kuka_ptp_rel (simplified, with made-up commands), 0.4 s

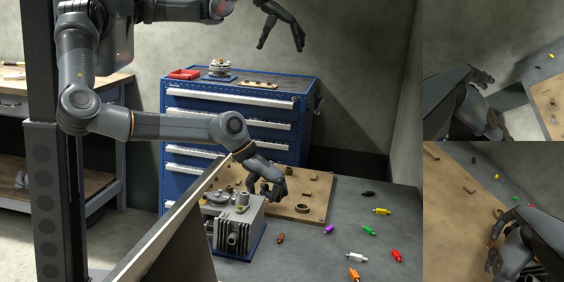R joints 10 51 -28 98 25 -53 44, 587 -356 11, 0 0 -100, 99 -14 0, 5, tips 17 30 107, 25 59 109, 6 44 68, -13 40 59. L joints 81 39 -57 104 55 -95 74, 606 -12 362, 0 0 -100, -100 0 0, 96, tips 17 13 122, 29 -106 123, 6 -107 125, -18 -107 121. Torso joints 745. Base. Camera 523 -1417 522, -7 95 -32, 99 9 4

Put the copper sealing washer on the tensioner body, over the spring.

R: PTP_REL {A1 0.02, A2 0.36, A3 0.31, A4 0.66, A5 0.40, A6 -0.58, A7 -0.04}
R: GRIP(0.0)
R: SET_middle({middle_x 0.0, middle_y 0.6, middle_z -2.4})
R: SET_ring({ring_x 0.0, ring_y 0.5, ring_z -0.9})
